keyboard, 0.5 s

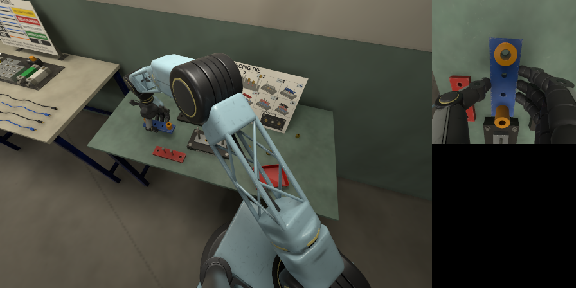R -306 746 566, 1 100 -1, 30 1 95, 46, tips 0 -36 175, 30 33 178, 0 33 178, -30 34 178. Camera 821, 0 86 51, 100 0 0

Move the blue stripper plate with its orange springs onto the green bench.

> a21 f50 w5 x15 thumb 0 -13 7 index 0 8 3 middle 0 8 3 ring 0 8 3
